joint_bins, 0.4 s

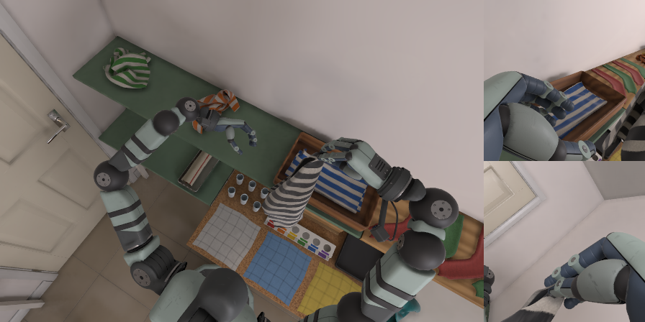R joints 147 19 92 31 33 -72 -65, 431 -48 950, 11 76 -64, 8 63 77, 0, tips 10 38 105, 18 40 105, 3 43 107, -11 38 102. L joints 140 51 71 81 33 -58 -9, 489 142 704, -35 -79 -50, -91 40 1, 37, tips 13 -15 105, 17 -64 106, 4 -65 105, -11 -65 102. Torso joints 837. Base. Camera 128 -4 1431, 39 17 -91, 51 -86 6

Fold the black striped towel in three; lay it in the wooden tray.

131 123 120 120 145 121 141 0 128 128 128 128 128 128 128 128 128 128 128 128 127 131 128 132 127 130 127 118 128 128 128 128 128 128 128 128 128 128 128 128 129 128 128 128
